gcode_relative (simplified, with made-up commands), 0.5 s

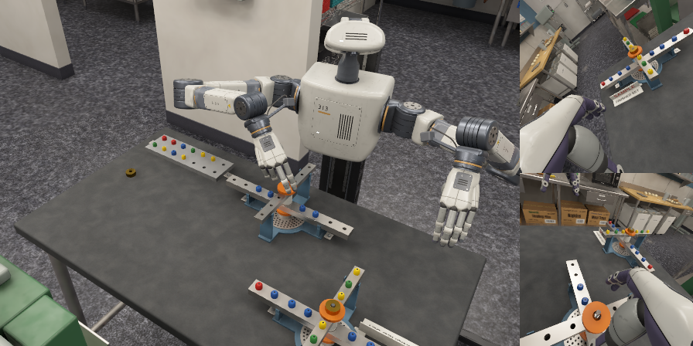R 483 -39 158, -20 28 -94, 80 60 1, 96, tips 16 -12 123, 23 105 124, 6 101 126, -10 40 66, -22 39 59. L 557 383 212, 0 0 -100, -100 0 0, 96, tips 15 12 123, 21 -106 124, 4 -106 125, -13 -107 122, -28 -104 102. Base. Camera 1465 308 971, -73 -32 -61, -41 91 2

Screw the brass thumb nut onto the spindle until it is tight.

T1 G91 G1 X1.5 Y-29.8 Z2.9 A-0.6 B-0.8 C-0.1 S73.1
T1 M100 (thumb) -0.3 17.7 2.1
T1 M100 (index) -0.1 -15.9 2.0
T1 M100 (middle) -0.1 -12.3 0.1
